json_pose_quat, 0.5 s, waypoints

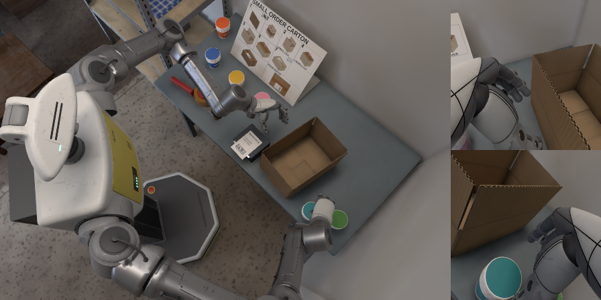R 674 -227 147, 4 6 -100, 67 74 7, 65, tips 10 -4 134, 16 106 136, 7 47 80, -11 43 71. L 624 114 201, 17 -52 -84, -94 -34 2, 64, tips 12 -11 134, 25 -91 136, 7 -91 135, -12 -91 131. Base. Camera 389 -329 1374, 1 32 -95, 96 -25 -7
{"right": {"position": [0.674, -0.227, 0.147], "rotation": [0.009, 0.361, 0.932, 0.034], "gripper": 0.065, "thumb": [0.010, -0.004, 0.134], "index": [0.016, 0.106, 0.136], "middle": [0.007, 0.047, 0.080], "ring": [-0.011, 0.043, 0.071]}, "left": {"position": [0.624, 0.114, 0.201], "rotation": [0.170, 0.788, -0.547, 0.227], "gripper": 0.064, "thumb": [0.012, -0.011, 0.134], "index": [0.025, -0.091, 0.136], "middle": [0.007, -0.091, 0.135], "ring": [-0.012, -0.091, 0.131]}, "base": [0.000, 0.000, 0.000]}

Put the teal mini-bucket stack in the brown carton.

{"right": {"position": [0.672, -0.226, 0.075], "rotation": [0.016, 0.352, 0.935, 0.031], "index": [0.016, 0.107, 0.136]}, "left": {"ring": [-0.011, -0.092, 0.131]}}
